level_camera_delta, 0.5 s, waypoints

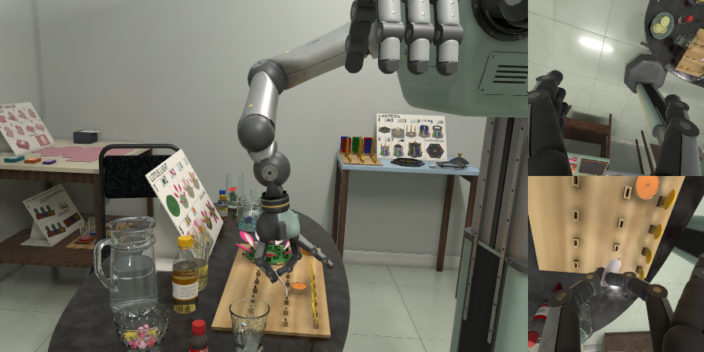R 53 423 916, 13 99 1, 97 -13 18, 0, tips 0 -19 145, 23 101 130, 0 -6 134, -23 103 129. L 106 -19 425, 0 100 0, -13 0 99, 126, tips 0 76 145, 23 -74 147, 0 -74 147, -23 -74 147. Base. Camera 530, 1 22 98, 100 -3 0

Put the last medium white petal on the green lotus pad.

R502496625494408505500t500508497i500501499m500495498r500500500 L500499501500500500500 B500500500
